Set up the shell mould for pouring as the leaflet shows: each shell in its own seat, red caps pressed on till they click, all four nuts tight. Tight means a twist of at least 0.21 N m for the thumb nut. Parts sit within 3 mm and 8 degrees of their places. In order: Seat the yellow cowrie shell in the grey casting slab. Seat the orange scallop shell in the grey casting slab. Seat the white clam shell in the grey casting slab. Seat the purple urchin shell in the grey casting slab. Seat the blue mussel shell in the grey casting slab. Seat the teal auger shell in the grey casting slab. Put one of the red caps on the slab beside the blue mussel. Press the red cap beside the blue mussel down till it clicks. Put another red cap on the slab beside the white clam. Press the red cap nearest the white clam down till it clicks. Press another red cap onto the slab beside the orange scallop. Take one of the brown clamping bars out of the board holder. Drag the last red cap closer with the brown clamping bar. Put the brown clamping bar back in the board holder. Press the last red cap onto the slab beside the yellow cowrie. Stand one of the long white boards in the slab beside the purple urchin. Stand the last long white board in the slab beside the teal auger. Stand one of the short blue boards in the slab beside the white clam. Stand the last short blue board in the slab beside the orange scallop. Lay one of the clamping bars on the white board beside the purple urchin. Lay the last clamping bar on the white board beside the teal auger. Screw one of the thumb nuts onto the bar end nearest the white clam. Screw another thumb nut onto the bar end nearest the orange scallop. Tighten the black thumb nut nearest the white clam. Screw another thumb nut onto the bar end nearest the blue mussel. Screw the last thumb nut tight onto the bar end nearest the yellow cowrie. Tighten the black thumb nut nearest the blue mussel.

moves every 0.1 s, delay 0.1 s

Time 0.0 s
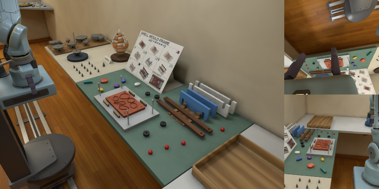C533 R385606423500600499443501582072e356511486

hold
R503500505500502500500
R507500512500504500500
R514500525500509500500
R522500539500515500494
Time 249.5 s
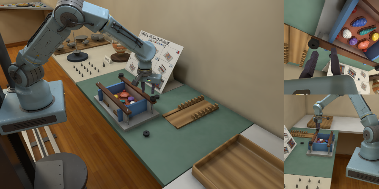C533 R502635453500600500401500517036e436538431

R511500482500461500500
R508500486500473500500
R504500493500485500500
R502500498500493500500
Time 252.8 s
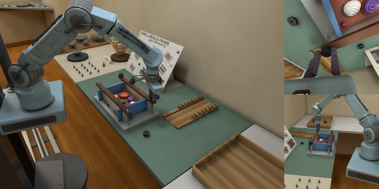C533 R510640451500600500472500596029e442543439

R508502498500533500500
R507502497499528500500
R507502496499527499500
R507502495499527499500
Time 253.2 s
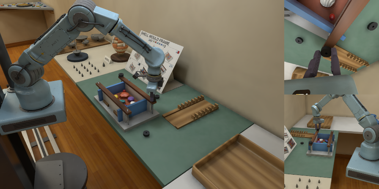C533 R511640451499600501524499597029e444543444

R507502495499528500500
R506502494499527500500
R506502493499527500500
R505502493499527500500
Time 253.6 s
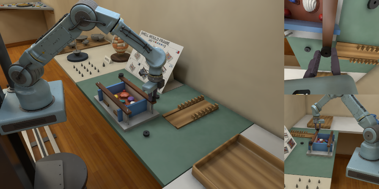C533 R513640451499600501562499578029e445543448

R505502492499527500500
R504502492498527500500
R504502492498527500500
R503502491498527500500
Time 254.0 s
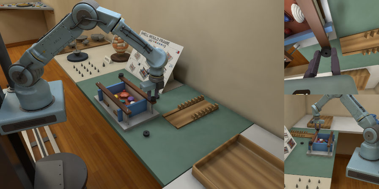C533 R514640450500600501588499547029e445544452

R503502491499527500500e502503503
R502502491499528500500
R501502490499527501500
R500502490499527501500
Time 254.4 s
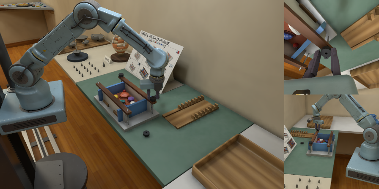C533 R515640449501600501600499506029e446545455

R500502490499527501500
R499502491498527501500
R498502491498527501500
R498502491499527501500
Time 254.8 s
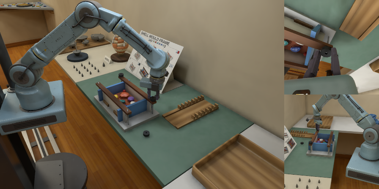C533 R515640447500600501594500465029e446545458

R497502491499528501500
R497502491499527501500
R496502492499527501500
R496502493499528501500
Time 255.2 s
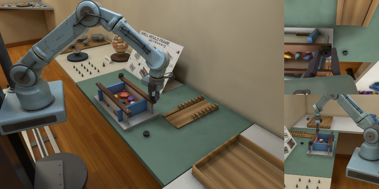C533 R514640446500600501572501431029e446546462

R496502494498528501500
R496502495498528501500
R497503496499528500500e500501507
R499502496499524500500
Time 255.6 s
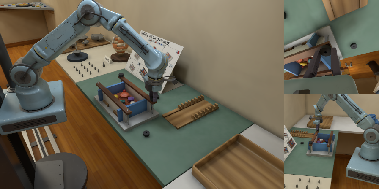C533 R512640444500600501538501407029e446546466

R500502496499516500500
R500502496499511500500
R501501500500497500500
hold
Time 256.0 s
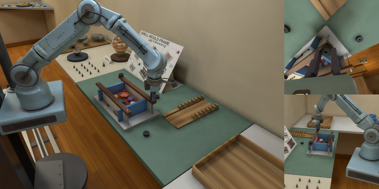C533 R511640444500600501512501401027e446546468

R501501499500497500500
hold
hold
R500501499500504500500
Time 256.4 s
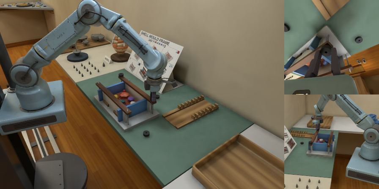C533 R512640444500600501517501401027e446546468

R499501499500508500500
R499501500500507500500
hold
hold
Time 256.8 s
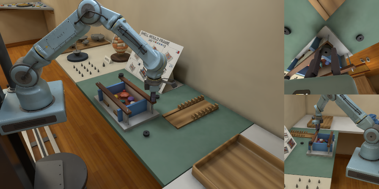C533 R511640444500600501510501400027e446546469

R500501499500500500510
R500501499500500500508
hold
hold
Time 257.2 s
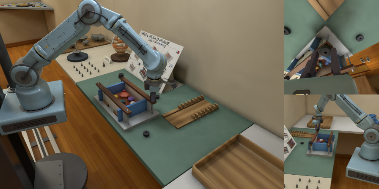C533 R511640444500600501510501400035e446546469

R500498500
R500489499
R500481497500498500500
R500485494500490500500
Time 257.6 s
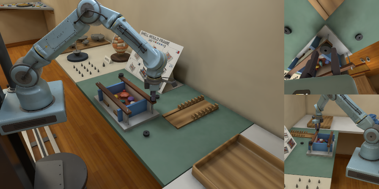C533 R511637444500600501510501400035e445545469

R499495491500480500500
R498500487500468500500
R496500484500459500500
R496500483501457499500
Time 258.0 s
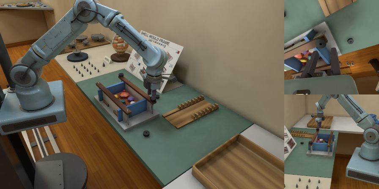C533 R511634439500600500546501411035e444543464

R496500485501456499500
R497499484500455499500
R497499483500455500500e496497473
R497500482500455500500
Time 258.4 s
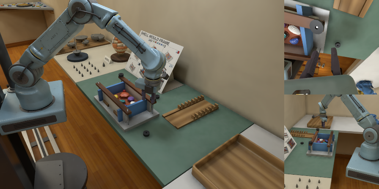C533 R509634432500600500591500459035e442540453

R497501482500455499500
R497508483500456499500
R496517482500456500500
R497529482500457500500
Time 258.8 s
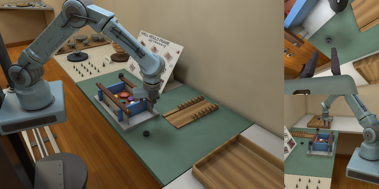C533 R507637424500600500597500525035e441540442

R497536484500460500500
R497530488500470500500
R498519493500481499500
R499509497500491499500
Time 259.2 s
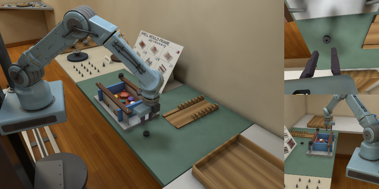C533 R506650418499600500571501570035e444547432

hold
hold
hold
R499510500500500500500
R498522501
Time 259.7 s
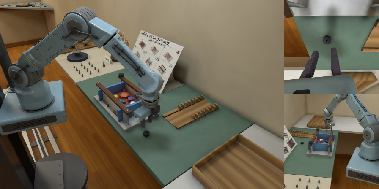C533 R506651417500600500568500574035e444548430

R499528501
R500527501
R500522500
R500515500
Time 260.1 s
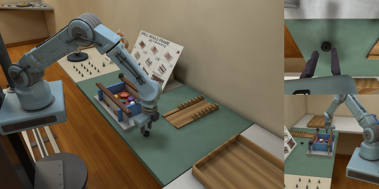C533 R506662418500600500567500574035e448553430

R499507500
hold
hold
R500500500500500500465
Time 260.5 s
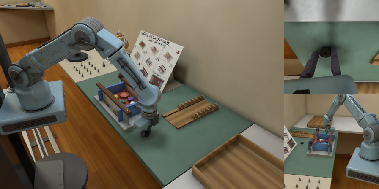C533 R505666418500600500567500574035e449556429

hold
hold
hold
hold
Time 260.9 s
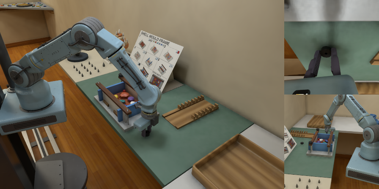C533 R505666418500600500567500574027e449556429

hold
R500492500e496496496
R500483501500498500500e493490497
R496470501500490500500
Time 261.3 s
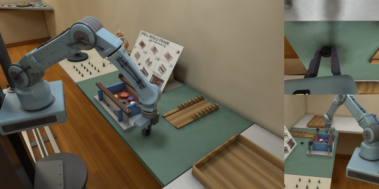C533 R505664418500600500567500574027e449555429

R493460502500480500500
R488454503500467500500
R484454505501456500500
R482457506501451500500
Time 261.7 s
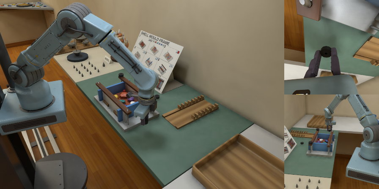C533 R502646419500600500534500594027e440544428

R482463505500449500500
R482475506500448500500
R481488506500448500500
R481496506500448500500
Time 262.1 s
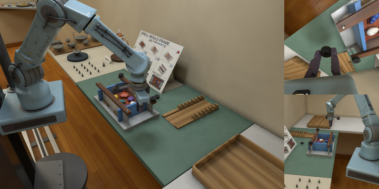C533 R494633421500600500459500591027e428533424

R481499506500448500500e485495485
R482500506500449500500
R482501505501448500500
R482500506501450500500
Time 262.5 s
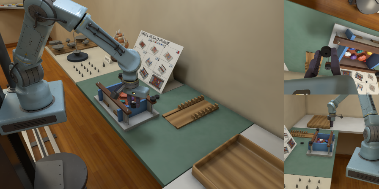C533 R485632424500600500406500535027e421530418

R483500505500455500500
R488500503500467500500
R493500502500479501500
R497500501500490501500
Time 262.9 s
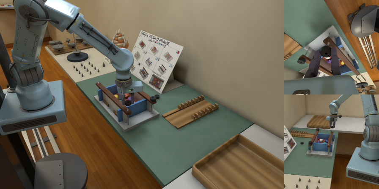C533 R479632426500600500403500477027e416529414

R499500501500497500500
hold
hold
hold
R500502500
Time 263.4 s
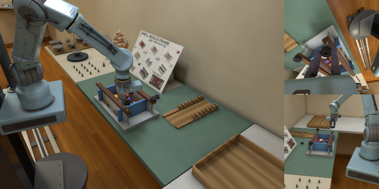C533 R479632426500600500404500472027e416529414

R500504499
R501506499
R501506500500499500500
R501506500
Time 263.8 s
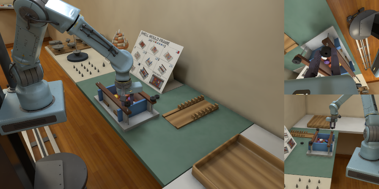C533 R479634426500600500404500472027e417530413

R500506500
R500506500
R500505500
R500505500
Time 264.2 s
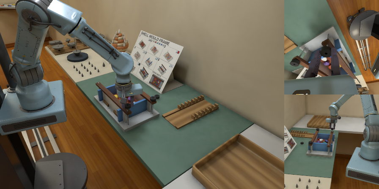C533 R479637426499600500404499471027e418531413

R500505500
R500506500
R500506500
hold
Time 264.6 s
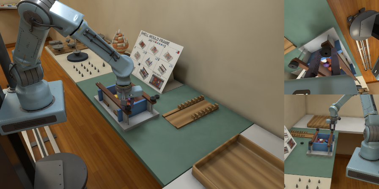C533 R479639426500600500404499471027e419532413

hold
hold
R500500502500522499500
R500500505500545499500e502495513
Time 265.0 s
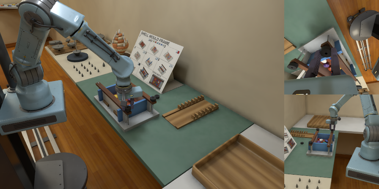C533 R479640426500600500403500475027e420533412

R500500507500554500500
R502500506500555500500
R503500506500555500500
R504500505500555500500
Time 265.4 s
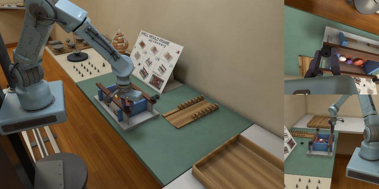C533 R479640429500600500416500553027e421530420

R505500504500556500500
R506500503500556501500
R507501502500556501500
R507501501500555500500
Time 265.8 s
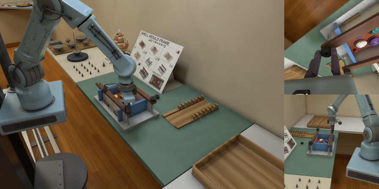C533 R481640430500600500484500599027e424529429

R507500499500555500500
R507500498500555501500
R506500496500555501500e507502514
R505501495499555500500e507502513
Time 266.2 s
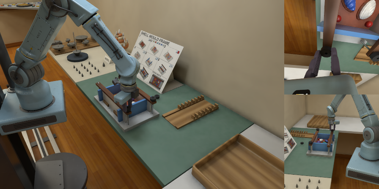C533 R484640429500600501563500578027e428529437

R504501494499556501500e507502515
R502501494500555501500
R501501493500556501500
R499501493499555501500
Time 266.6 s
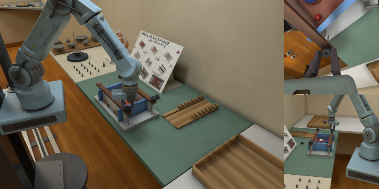C533 R486640427500600501600500505027e430529443

R498501494499556501500
R496502494500556502500
R495502495500556502500
R494502496500555502500
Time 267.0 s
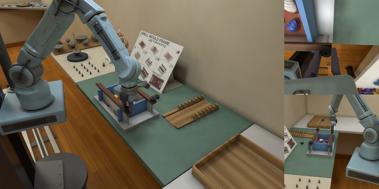C533 R485639424501600500569500428027e433531451

R493502498500556502500
R493502499500556502500e505506519
R493502501500556502500
R493503502500553502510
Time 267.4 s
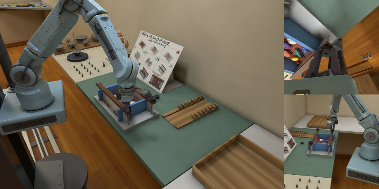C533 R482639423501600500492500400027e435533460

R495503502500535501508
hold
hold
R500501500500497501500
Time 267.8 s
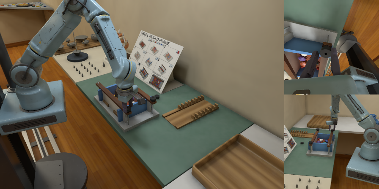C533 R481640424500600500452500412035e436535466

R502500498501479500500
R505499496501457499500
R507499497500446499500
R508499500500443499500e495494475
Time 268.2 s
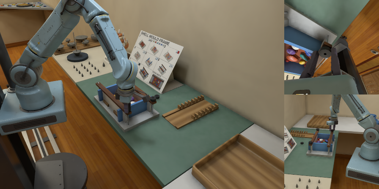C533 R482640423500600500493500400035e435534462

R508499502500444499500e496495476
R508499503500445499500e496496479
R506500506500445500500
R505500506500444500500
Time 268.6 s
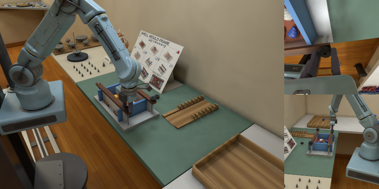C533 R485640424500600500571500429035e433531452

R504499507501445500500
R502499508501445500500
R500500508500444499500
R498500508500444499500
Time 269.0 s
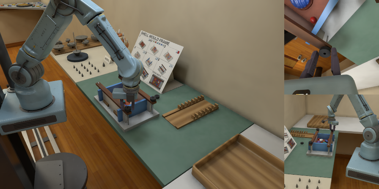C533 R487640427500600500600500506035e432530445

R496500508500445500500
R495500507500444500500
R494500505500445500500e492498481
R493499504500445500500
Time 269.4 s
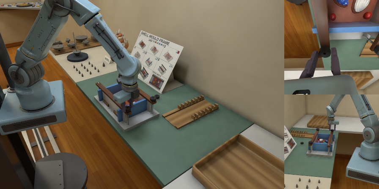C533 R485640430500600500562500579035e429529439

R492499502501444499500
R492500501501444499500
R492500498500444500500
R493500498500445500500
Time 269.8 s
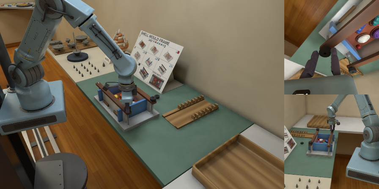C533 R481640431500600500482500598035e425529431

R493500496500445500500
R493500494500444500500
R495500493500444500500e492505475
R497500492500445500500
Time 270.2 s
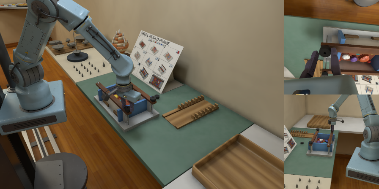C533 R478640429500600500414500551035e422529423

R500500492501446500500
R502500494501448500465
R503500495500466500500
R501500498500487500500
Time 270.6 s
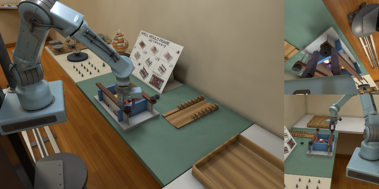C533 R478640426500600500403500476030e420532413

hold
R500500500
hold
hold
R500500503500523500500
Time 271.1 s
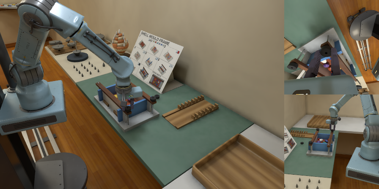C533 R479640426500600500404500471027e420533411

R500500505500545500500
R501500506500553500500
R502501506500555500500
R503501506499556500500
